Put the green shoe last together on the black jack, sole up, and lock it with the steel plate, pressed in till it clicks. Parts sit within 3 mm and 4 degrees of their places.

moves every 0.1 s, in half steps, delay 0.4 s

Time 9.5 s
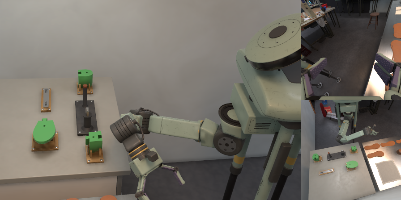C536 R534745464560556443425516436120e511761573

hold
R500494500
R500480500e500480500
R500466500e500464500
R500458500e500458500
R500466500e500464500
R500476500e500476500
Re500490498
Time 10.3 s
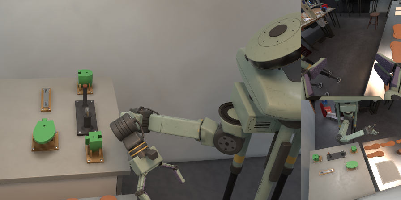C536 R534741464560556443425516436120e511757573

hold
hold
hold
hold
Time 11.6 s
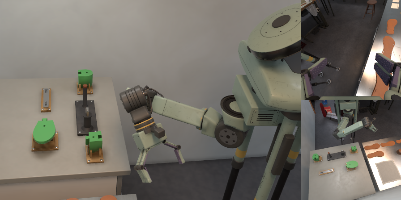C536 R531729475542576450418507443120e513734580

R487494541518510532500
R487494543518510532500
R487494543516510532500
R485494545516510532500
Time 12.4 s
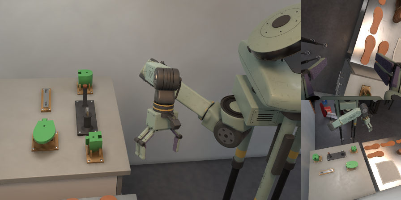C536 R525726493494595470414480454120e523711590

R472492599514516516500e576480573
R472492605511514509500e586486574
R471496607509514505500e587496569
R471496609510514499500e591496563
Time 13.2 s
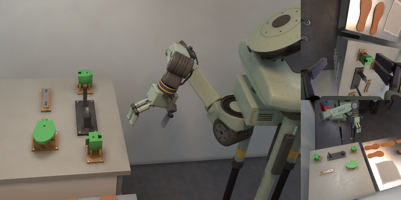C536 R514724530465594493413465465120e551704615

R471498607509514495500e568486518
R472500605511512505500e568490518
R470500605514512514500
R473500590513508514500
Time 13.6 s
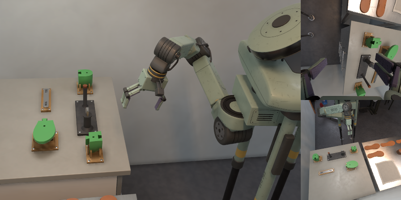C536 R508723553473596500407474472120e566703622

R475500574509506509500
R485500541
hold
hold
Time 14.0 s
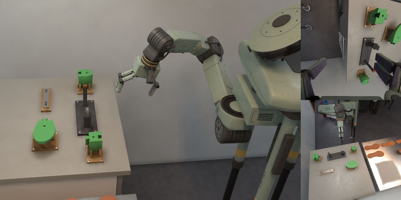C536 R501723574468594510407471477120e578704627

hold
R500500498500500502500
hold
R500500500 B503496500
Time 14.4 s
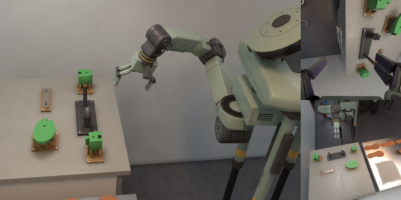C536 R499723580466593512407470478120e580705627

B507490500
B512483500
B517477500
B521471500
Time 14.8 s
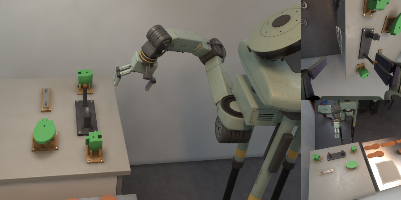C536 R499723580465593512408469478120e580706628

B524466500
B527462500
B528461500
B529460500
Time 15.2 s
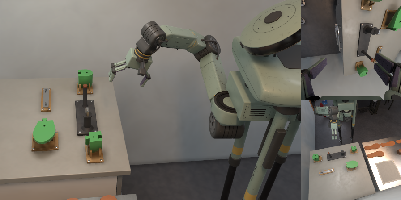C536 R492723588465593512408469478120e572706636

B529459500
B528460501
B526463501
B524467500
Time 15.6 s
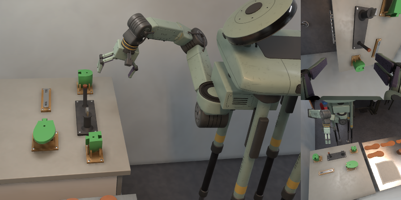C536 R478723603466593512408469478120e559706652

B521472500
B516478500
B511484500
B506491500
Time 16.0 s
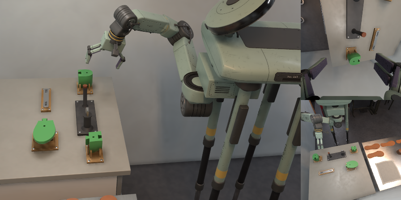C536 R466723618466593512408469478120e546706666

hold
hold
hold
hold
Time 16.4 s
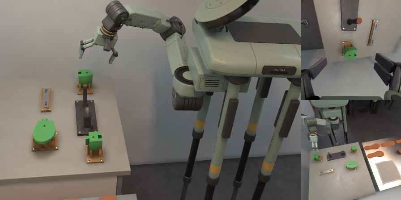C536 R460723625466593512408469478120e540706673

hold
hold
hold
R482496516498500498500
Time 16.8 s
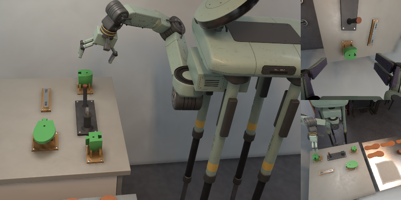C536 R460723625466593512408469478120e540706673

R464496534496500496500
R453522543502500500500
R455548543506500503500
R466550532496498496500e499516506
R480538518482498484500e500500500
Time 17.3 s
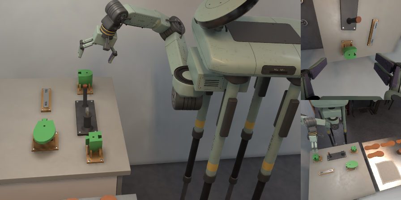C536 R457722627467594511407470478120e538706673

R491524509474498479500e488504499
R495520505473498477500e478514499
R496518504473496477500e480506498
R498516502475496477500e483496494
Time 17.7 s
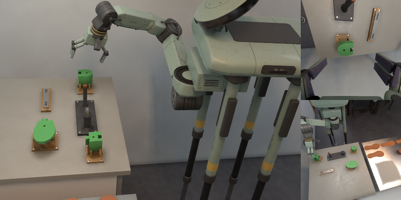C536 R449731635470595509407472478120e537709674

R498514502474498479500e477500493
R498514500474498479500e472514497
R498520500475496477500e474510495
R498524500476496479500e481502494
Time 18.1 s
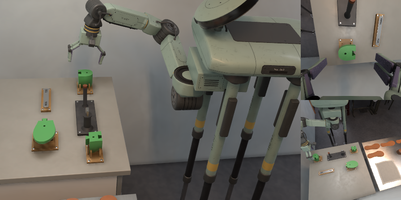C536 R448735636487599489403485480120e533710673

R500516502485500488500e490502497
Re498502500
R500500500500500500500
hold
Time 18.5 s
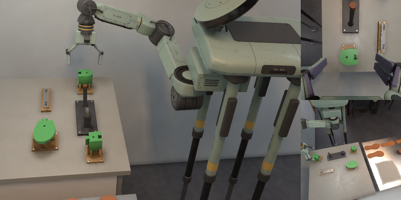C536 R447739636504596471402498479120e527711672

R500506500500500500460
R506532499500502500460
R510556499500502500460
R506554499500502500460
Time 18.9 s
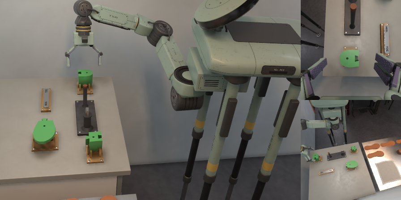C536 R447740636507594466402500480120e527712672

R502536500500500500460
R500518500502500500460
R500504500502500500460
R500498500500500500460
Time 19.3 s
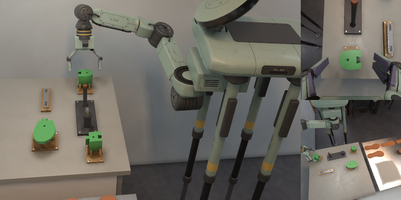C536 R448748636507594466402500481106e529716674

R500498500500500500460
R500500500500500500460
R500500500500500500490
R500496500500500500490
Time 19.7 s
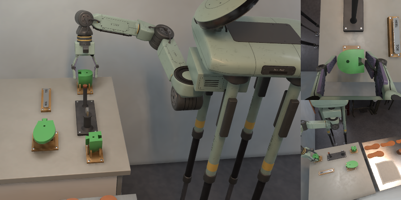C536 R448751636507594467402500481070e530717674

R500478500500500500490
R500456498
R501438490505506505500
R502430480511514507500
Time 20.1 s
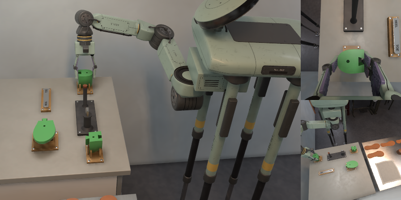C536 R448751636507594467402500481062e530717674

R503440472517520512500e524440487
R503458470520524514500
R503472470520526516500e531460492
R506474468520526518500e518484498
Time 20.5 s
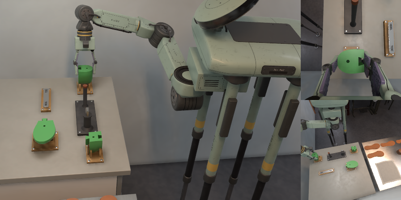C536 R448741634504595469401499484062e530710672

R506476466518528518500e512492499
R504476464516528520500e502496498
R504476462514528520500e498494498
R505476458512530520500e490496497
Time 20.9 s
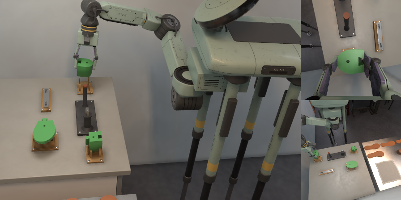C536 R449733628489598484401489500062e536702670

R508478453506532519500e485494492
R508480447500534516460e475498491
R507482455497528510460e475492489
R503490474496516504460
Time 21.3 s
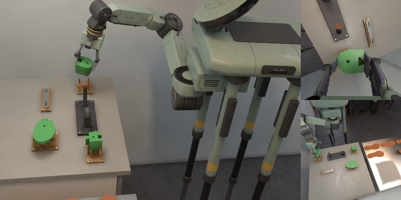C536 R451728620473596500405473519062e536700670

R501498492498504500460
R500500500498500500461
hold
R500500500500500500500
